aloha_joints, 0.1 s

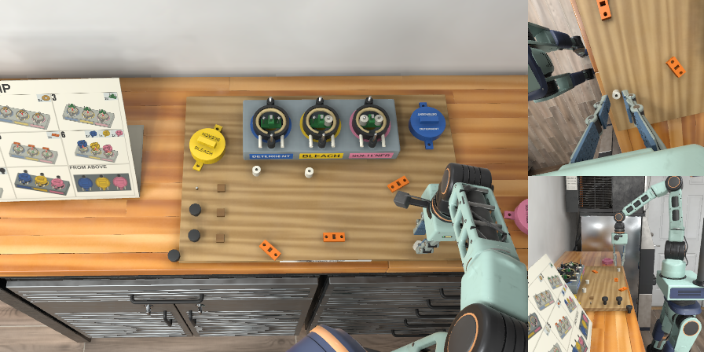R joints 109 13 87 127 -16 54 -102, 328 -161 77, 0 0 -100, 100 0 0, 30. Torso joints 441. Base. Camera -56 187 1239, 42 -1 -91, -1 -100 1
[1.899, 0.229, 1.522, 2.215, -0.287, 0.936, -1.773, 0.22, 0.441, 0.000, 0.000, 0.000]

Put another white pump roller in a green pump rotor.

[1.833, 0.245, 1.458, 2.229, -0.313, 0.910, -1.749, 0.22, 0.441, 0.000, 0.000, 0.000]
